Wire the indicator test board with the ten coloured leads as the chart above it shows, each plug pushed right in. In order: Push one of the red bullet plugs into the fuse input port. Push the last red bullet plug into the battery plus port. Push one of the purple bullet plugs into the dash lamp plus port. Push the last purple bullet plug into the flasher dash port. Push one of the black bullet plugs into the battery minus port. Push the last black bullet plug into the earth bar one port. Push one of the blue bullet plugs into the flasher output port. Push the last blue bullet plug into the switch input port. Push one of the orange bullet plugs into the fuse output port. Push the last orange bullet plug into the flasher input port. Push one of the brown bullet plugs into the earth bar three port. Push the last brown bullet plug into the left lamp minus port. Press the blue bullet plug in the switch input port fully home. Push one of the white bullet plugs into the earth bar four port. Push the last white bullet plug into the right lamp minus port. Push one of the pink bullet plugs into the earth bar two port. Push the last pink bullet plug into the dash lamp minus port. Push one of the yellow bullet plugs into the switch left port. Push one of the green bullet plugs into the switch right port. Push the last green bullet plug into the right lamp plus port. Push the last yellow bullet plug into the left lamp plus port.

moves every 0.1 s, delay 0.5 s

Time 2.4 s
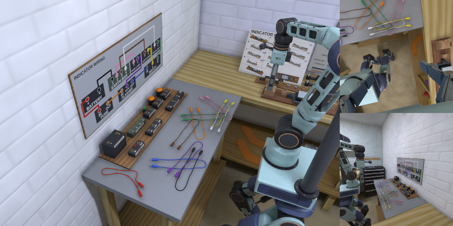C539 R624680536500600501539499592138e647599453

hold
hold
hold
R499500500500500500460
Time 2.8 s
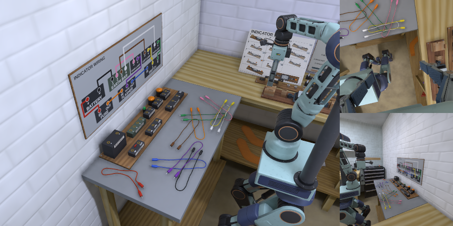C539 R626680544500600501539499592138e649599460

R495501496500501499460
R488503492499501499460
R477506486498502498460
R467509479498502497460
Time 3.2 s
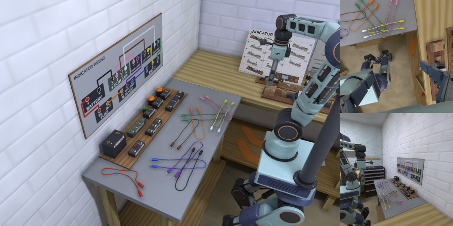C539 R626680544501600501539499592138e649599460

R460511474498502497460
R458512472498503498460
R457512471497503498460
R456512471497503498467
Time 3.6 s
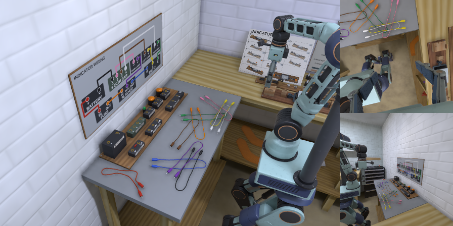C539 R619682539503600499541500591098e648599459

R455512471497503498500
R455513471497503498500e484496511
R456512471498502498500e482497513
R456512471498502498500
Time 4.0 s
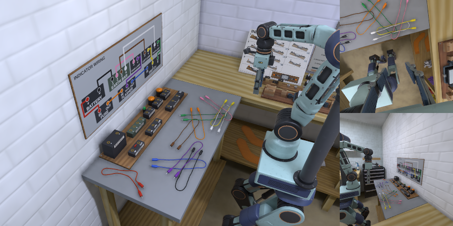C539 R600687527508600496545500589040e645598459

R456512471498503498500
R455513471497503498500
R456512472497503498500
R456512472498503498500
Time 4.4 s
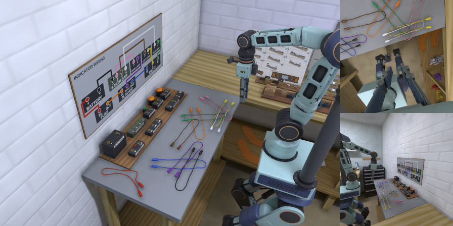C539 R582692514512599493548500588028e638597464

R455512471498503498500
R456512472497502498500
R455512472497502499500
R455512472498503499500
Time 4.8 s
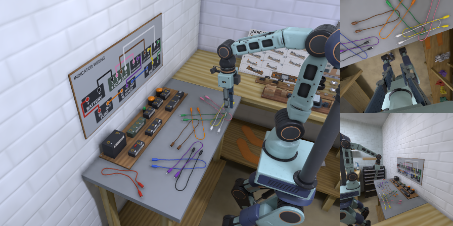C539 R563698501516598489552501585028e623595466

R456512471498503498500
R455512471498503498500
R456513472498503498500
R456513473498503499500
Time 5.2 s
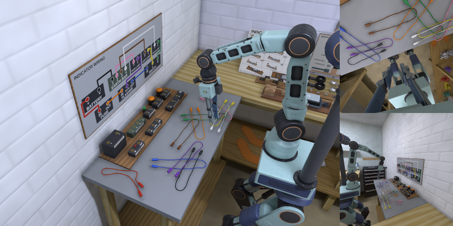C539 R544703488519597486555501583028e605597467

R455515472498502499500
R456516472498502498500
R457518473498503498500
R458519473497503498500
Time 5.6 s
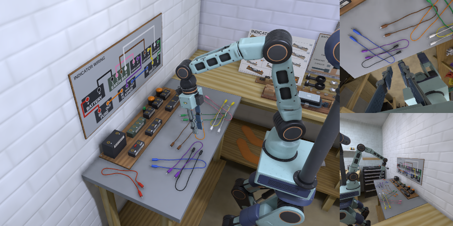C539 R528708477523596483559501581028e587603466

R459520474497503498500
R458521474498503498500
R459521473498502499500
R459522473498502499500
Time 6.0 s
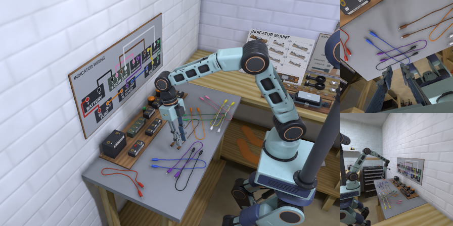C539 R507716463526594479562500578028e569613464

R458522473498503498500
R459521474498503498500
R465518477498503499500
R472514482498502499500
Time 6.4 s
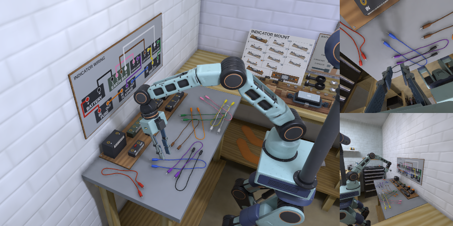C539 R489725451529592474565501576028e553629462

R479510488498502499500
R486508492
R494504496499501499500e494545503
Re498527503
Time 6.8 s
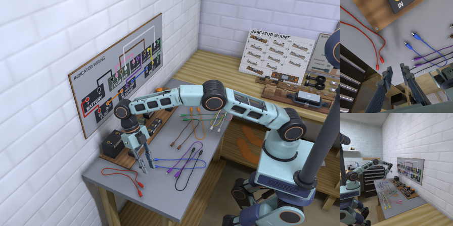C539 R474733441532590471568500573028e539654460

hold
hold
hold
hold
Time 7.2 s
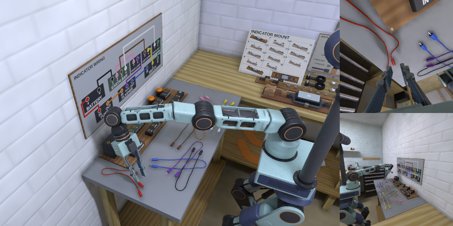C539 R468736437532589469570500571028e533677461

hold
R499500500500500501500
hold
hold
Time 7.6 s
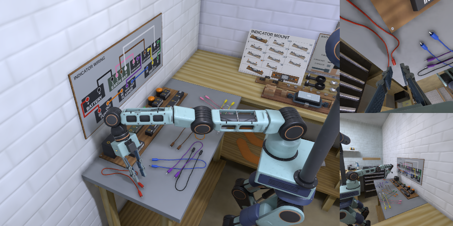C539 R468736437533589468570500572028e533679461

R500505498500500500489
R500510496500501500500e498513501
R499513495e501508499
R500513495e500495495
R500511497e499502498
R500512499500500500500e498517503
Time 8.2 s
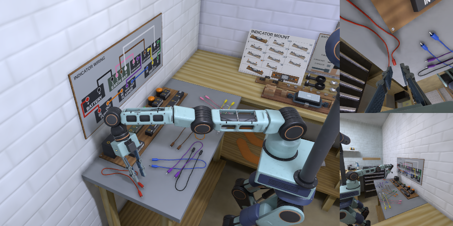C539 R468736437532589468570500572028e533679461

R500511500e500509501
R500506500e500496498
Re500494498
hold
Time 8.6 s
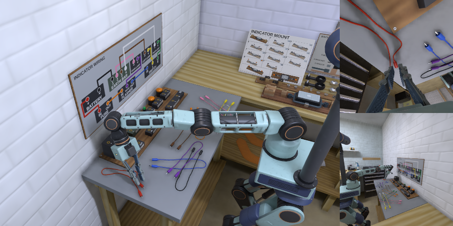C539 R468741435532589468570500571017e533681460

hold
R500502500500500500483
hold
hold
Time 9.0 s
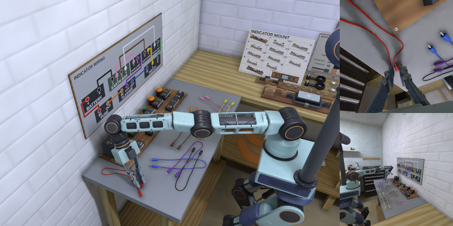C539 R467745435532589468570500571017e533682460

hold
hold
hold
hold
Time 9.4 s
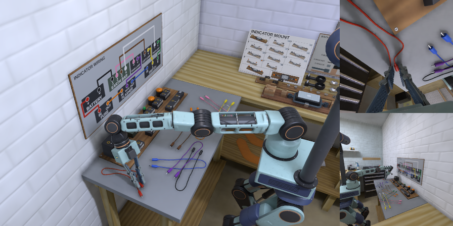C539 R467745435532589468570501571017e533682460

hold
hold
hold
hold
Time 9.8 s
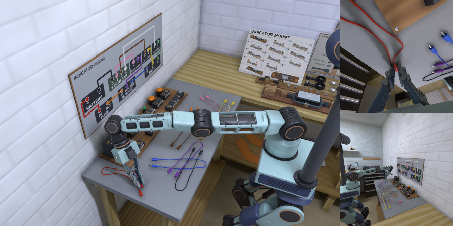C539 R467745435532589467570501571011e533682460

R501499501
R500495502501500500500
R498489502504501502500
R498486502506501505500e508445484
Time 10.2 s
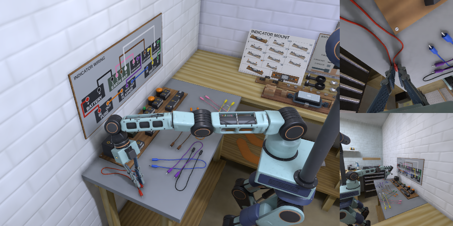C539 R467745435532589467570501571011e533682460

R500483503508501507500
R500479504511501509500
R499474505514502511500
R500472507515503512500
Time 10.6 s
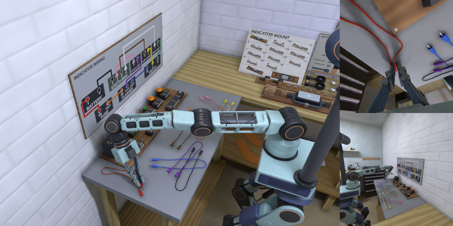C539 R467743436531590469571500571011e533676458

R500473509515503512500
R498475512515502512500
R497478515515502511500
R496481518515502512500
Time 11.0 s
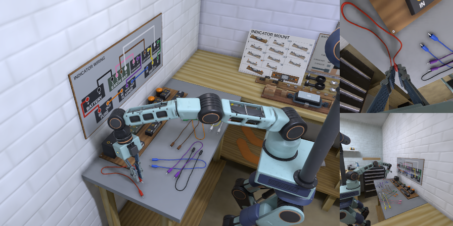C539 R467733437516598485572498569011e540651449

R496484521516502512500
R496488523515502512500
R495492524515502512500
R494494526515503512500
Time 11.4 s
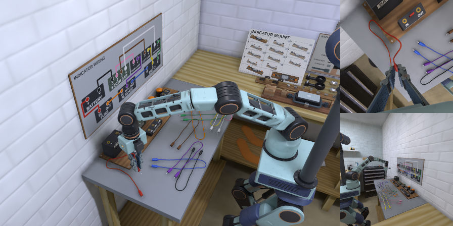C539 R466724442500600504575497566011e552634440

R494497525515503512500
R494500526516502512500
R494501526516502512500
R493503526516502512500
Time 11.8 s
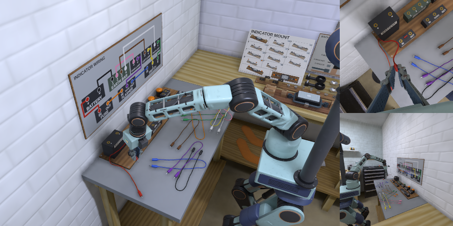C539 R464718453480594528578497563011e561627432

R493506527516502512500
R494512525516502513500
R495517520515502513500
R496520513515502512500
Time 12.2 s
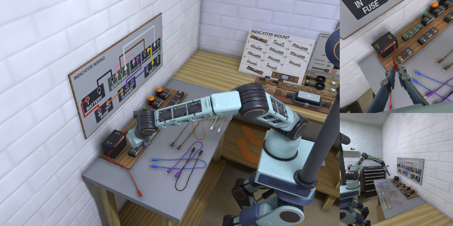C539 R461718464466580549580498560011e566628422

R497520507515502512500
R498516503511501509500
R499510501
R500506502
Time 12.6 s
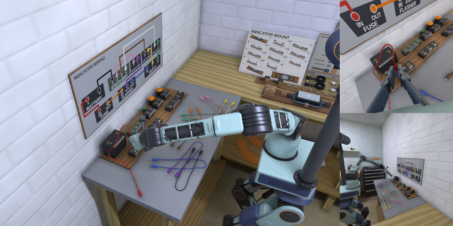C539 R459723473456563564582500557011e567641407

hold
hold
hold
hold
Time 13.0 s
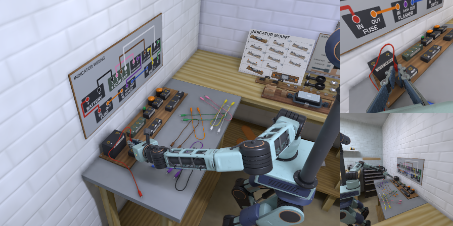C539 R458729476450547573583501556011e568661395

hold
R501500500
hold
R501500500
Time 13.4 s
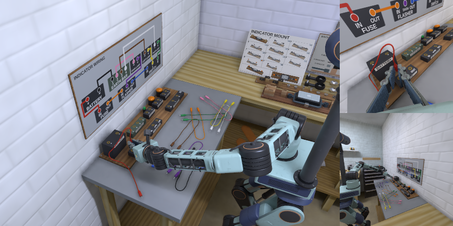C539 R458730476450547573583501556011e568661395

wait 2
R501504498
R501508496500500501500
R501510495
R501510496501500501500
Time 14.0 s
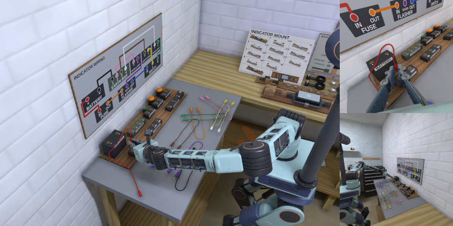C539 R459730476450547573583501556011e568661395

R501506498
hold
R500502500
R500505500
R500506500
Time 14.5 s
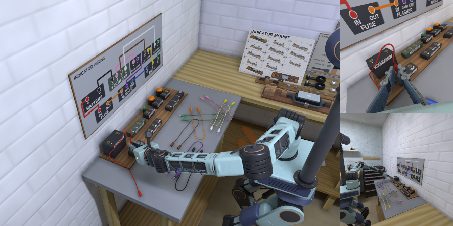C539 R459734474450546573583502556011e569665394

R500505500
hold
hold
R500502500
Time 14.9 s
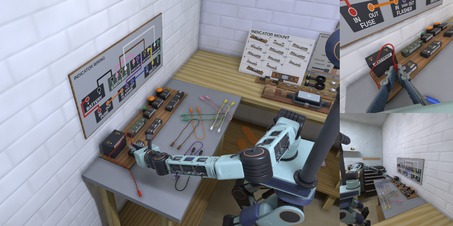C539 R459735474450546573583502556011e568667393

hold
R500503500
R500506499499500499500
R500510499498500499500
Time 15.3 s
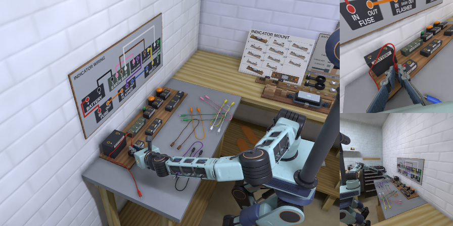C539 R459736474449546573583502556011e568668393

R500513498498500499500
R500514498498500498500
R500511498
R500511498497500498500
hold
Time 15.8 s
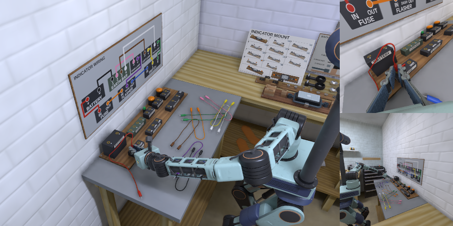C539 R459738474450546573583502556011e568668393

hold
R500514497
R500517497496500497500
R500518497
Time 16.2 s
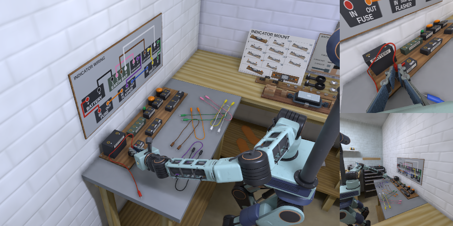C539 R459738474450546573583502556011e568669393

R500516497
R500509498498499498500
R500501500499499500500
R500499500
hold
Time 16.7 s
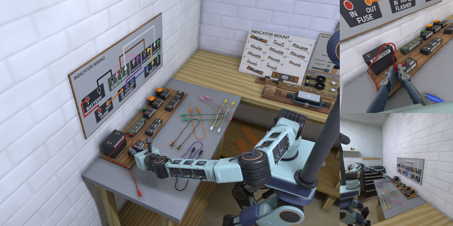C539 R459738474450546573583502555011e567670393

R500499499500500500500
hold
R500499499500500500510
R500500500500500500509
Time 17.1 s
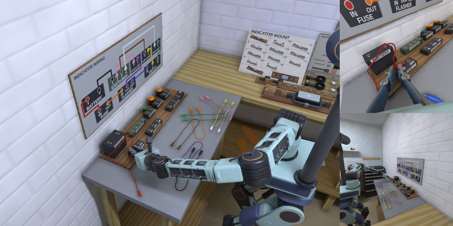C539 R459738474449546573583502556011e568669393

R500500499
R501499498
R504496494
R508492489
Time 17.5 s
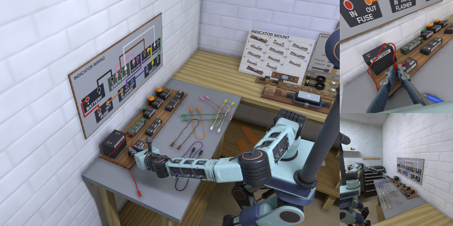C539 R459738474450546573583502556012e568669393

R511487485499500499500
R512481485493501496500
R511476486487501492508
R509472490484501490500
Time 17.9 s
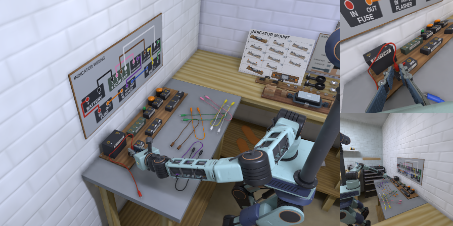C539 R460738473449546573583502556020e569668392

R507471491483501490500
R505470493483501490500
R504469494484501490500
R504469493484501490500
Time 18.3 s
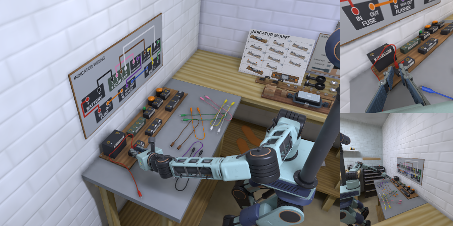C539 R464731467452553570583503556020e573652395

R503471489483501490500
R503479483483501490500
R502489477483500490500
R501501473483500490500
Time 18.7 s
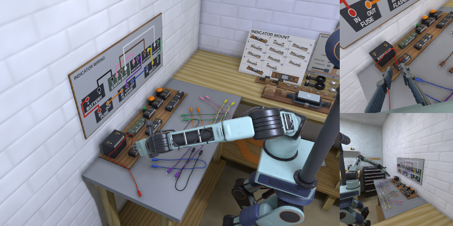C539 R467717462463576553584504554028e573628414

R500510474483500490500
R500516476484501490500
R499518477484501491500
R499518477483500491500
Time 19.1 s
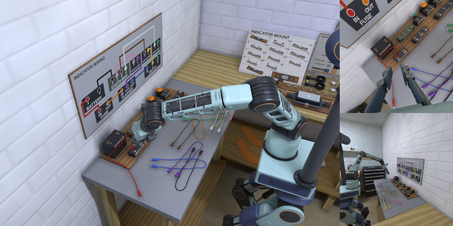C539 R469707455476591533585504552028e570620428

R499518478483500491500
R499520479483501491500
R499521479483501490500
R499522480484500490500
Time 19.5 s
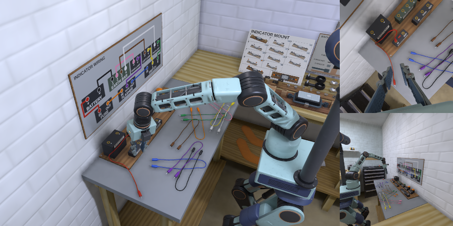C539 R469711446489599513586503550028e562624436

R499523482484500491500
R500525483483501491500
R499526485483501491500
R499524488483501491500
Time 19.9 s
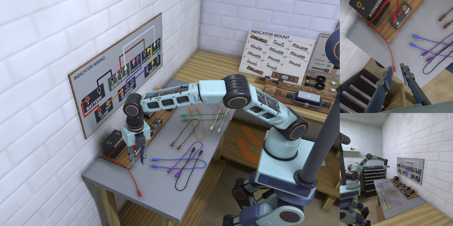C539 R469720435505599485587503548028e551633443

R499520492484500491500
R500515496487500492500
R500510498491501494500
R500504499495501498500
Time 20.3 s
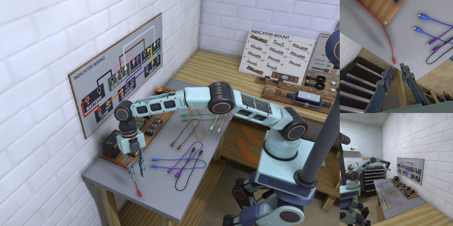C539 R468730427518591462588502547028e541648452

R500501500498500500500
hold
hold
R499510500500502499495
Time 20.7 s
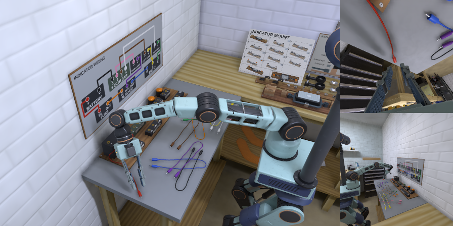C539 R468737425528579446589500546028e535665460

R499518500500504499500
R499519500
R500514500
R500510500
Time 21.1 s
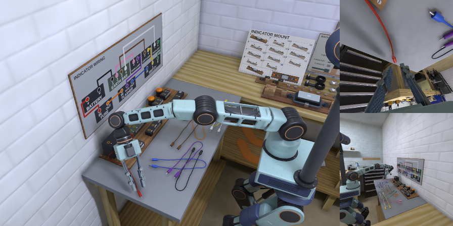C539 R468737425528578445589501546028e535666461

R499506500
hold
hold
hold
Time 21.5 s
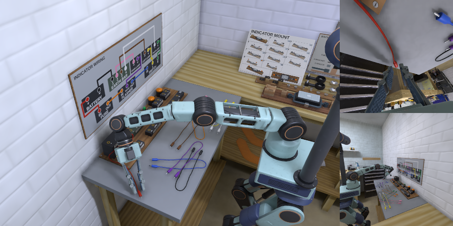C539 R468744425527578443590500543023e534668461

R500501500500500500477
hold
hold
hold
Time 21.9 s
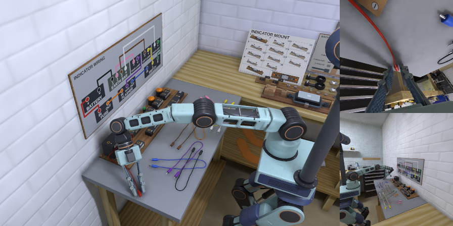C539 R468745425527578443590500543023e534669461

hold
hold
hold
hold
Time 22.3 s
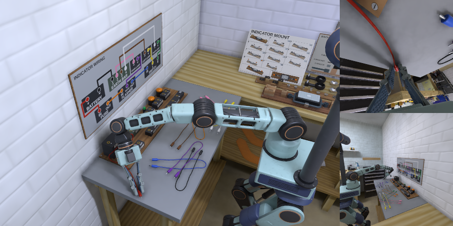C539 R468745425527578443590500543012e534669461

R500495500
R499490501501500501500
R498480502505499504500
R498471503510497508500e510460481
R498465504514496510500e516454475
R497463505515496511500e518456475
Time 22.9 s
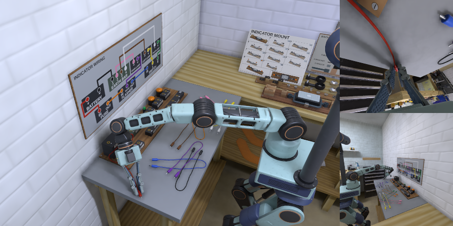C539 R468745425527578443590500543011e534669461

R494463507515496511500
R493465510515497511500
R490470514516497511500
R487474518516496511500
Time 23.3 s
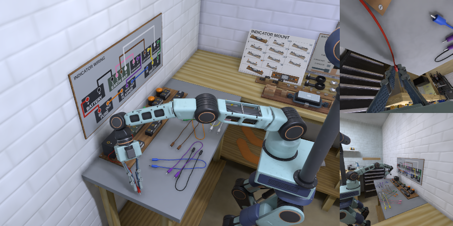C539 R467734426520587455588504546011e538654455

R484480523516496511500
R482486526515496511500
R480491528515496512500
R480495528515496512500
